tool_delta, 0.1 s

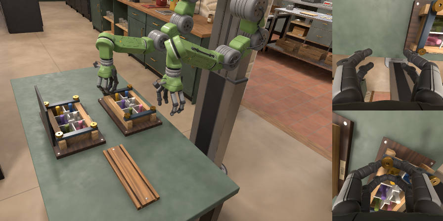R -245 609 1065, 0 100 0, 52 0 86, 18, tips 18 -17 146, 18 17 146, -18 4 142, -18 -6 142. L 60 530 834, 0 100 0, -60 0 80, 69, tips 18 43 147, 18 -43 146, -18 -42 146, -18 42 147. Base. Camera 697, 5 55 83, 100 -9 0

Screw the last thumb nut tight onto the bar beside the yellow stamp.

R503491500500500561485t500520491i500471486m500483491r500517491 L500500500500500500501t500500500i500500500m500500500r500500500 B500500500
